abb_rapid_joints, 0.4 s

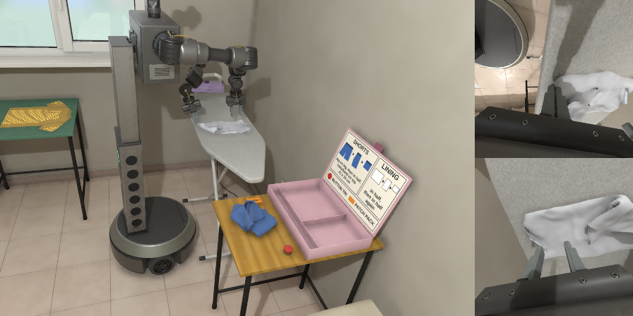R joints 85 1 -119 86 -57 -11 89, 513 -27 179, 14 5 -99, -99 9 -13, 40. L joints 63 10 -125 120 -52 -64 90, 299 61 109, 31 -24 -92, 94 -8 34, 2. Torso joints 943. Base. Camera -282 -1744 1049, 37 76 -53, 92 -38 9
T_ROB_R: MoveAbsJ [84.7,1.3,-119.2,85.5,-56.7,-10.6,89.1], vmax, fine, tool0;
T_ROB_R: g_MoveTo 39.8;
T_ROB_L: MoveAbsJ [62.9,10.1,-125.4,120.0,-52.4,-64.0,90.3], vmax, fine, tool0;
T_ROB_L: g_MoveTo 1.9;
Set_torso [943.4];
Set_base [0.0,0.0,0.0];

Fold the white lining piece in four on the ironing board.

T_ROB_R: MoveAbsJ [82.2,-9.6,-121.6,57.7,-58.9,4.0,77.1], vmax, fine, tool0;
T_ROB_L: MoveAbsJ [62.9,9.9,-125.4,120.0,-52.8,-64.0,90.7], vmax, fine, tool0;
T_ROB_L: g_MoveTo 0.0;
